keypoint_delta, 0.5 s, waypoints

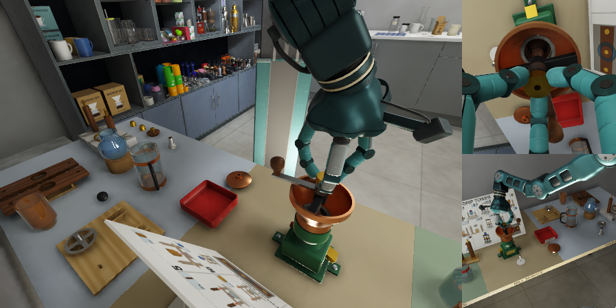R 145 230 263, -1 100 -1, -99 -1 -16, 20, tips 0 -20 150, 15 9 150, -16 9 150. Base. Camera 447, -2 56 83, 100 3 0

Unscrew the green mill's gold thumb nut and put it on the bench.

R500487500485500502516500501t500520489i475486482m527484481 B500500500
